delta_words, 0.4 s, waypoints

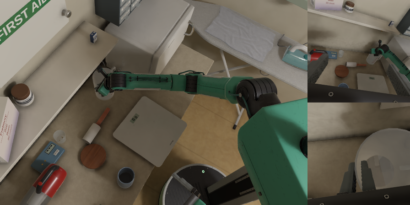R -120 1262 722, -50 82 29, 44 -5 90, 10. L 134 814 132, -64 35 68, 67 -18 72, 110. Camera 1399, 12 88 46, 99 -13 0

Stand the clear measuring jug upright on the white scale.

R up 6 close 10 L right 0 tipaway 0
